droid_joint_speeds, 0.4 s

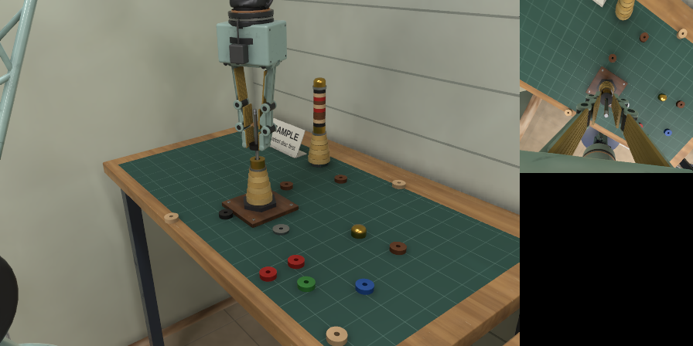R joints 65 24 109 0 47 0, 314 -615 978, 0 1 -100, -91 -42 0, 28. Torso joints 8. Camera -501 -74 1343, 75 -50 -42, -57 -82 -4

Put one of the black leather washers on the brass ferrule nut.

[0.00, 0.06, 0.05, 0.00, -0.11, 0.00, 0.89, 0.000]
